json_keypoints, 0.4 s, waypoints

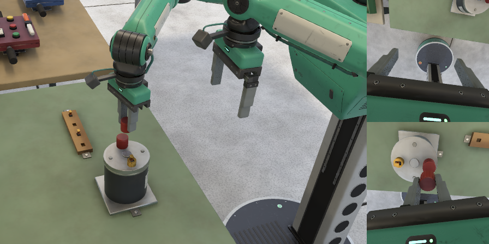R 703 -2 206, 0 -1 -100, 29 -96 1, 28. L 560 205 400, 0 0 -100, 0 -100 0, 110. Camera 1003 870 914, -37 -71 -60, -91 39 10
{"right": {"points": [702.7, -0.4, 326.3, 696.3, 21.2, 206.0, 710.2, -25.0, 206.6]}, "left": {"points": [560.4, 204.7, 519.9, 560.3, 139.7, 400.0, 560.3, 269.7, 399.9]}}

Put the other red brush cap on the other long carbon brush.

{"right": {"points": [709.3, 68.6, 309.9, 705.8, 75.4, 189.7, 716.5, 58.2, 190.1]}, "left": {"points": [560.4, 205.5, 519.8, 560.2, 140.3, 399.8, 560.3, 270.3, 399.7]}}
